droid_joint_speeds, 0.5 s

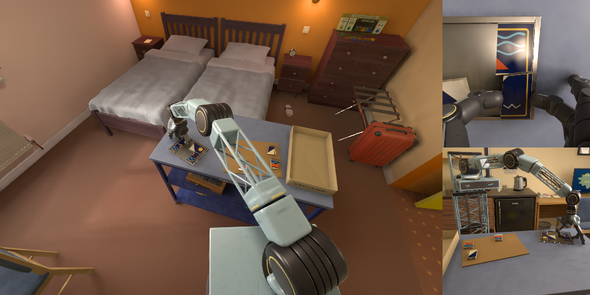R joints -24 78 14 47 -16 56 -13, 848 446 859, 1 1 -100, 65 76 1, 41, tips 0 -33 159, 30 95 177, 0 32 161, -30 94 177. Torso joints 655. Base. Camera 16 201 1800, 63 -2 -78, -3 -100 0

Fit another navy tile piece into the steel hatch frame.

[0.00, 0.00, 0.00, 0.00, 0.00, 0.00, 0.00, 0.68, 0.000, -0.014, 0.003, 0.000, 0.034, -0.018, 0.000, 0.018, 0.003, 0.000, 0.034, -0.018, 0.000, 0.000, 0.000, 0.000]
